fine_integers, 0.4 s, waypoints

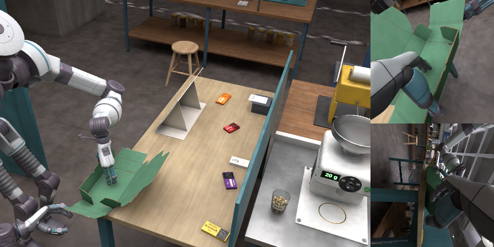R 568 -297 801, 85 38 -36, -27 91 32, 45, tips 21 25 153, 30 91 155, 6 90 154. L 569 36 820, -19 16 -97, -76 60 25, 119, tips 23 9 152, 30 -130 153, 5 -132 154. Base. Camera 1396 -1086 2135, -27 75 -60, 93 36 3
56792,-29668,80052,-698,19727,5036,4473,2149,2536,15317,3028,9101,15464,617,8997,15432,56862,3563,82010,13195,-27203,-3518,11900,2337,931,15170,2988,-13000,15345,465,-13217,15356,0,0,0

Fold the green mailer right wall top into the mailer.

57395,-27817,82827,-1949,21102,7828,4550,2162,2477,15319,3026,9037,15463,588,9011,15437,56774,3713,81230,13062,-26921,-3982,11880,2137,792,15156,2983,-13028,15317,451,-13439,15501,-6,-20,-3
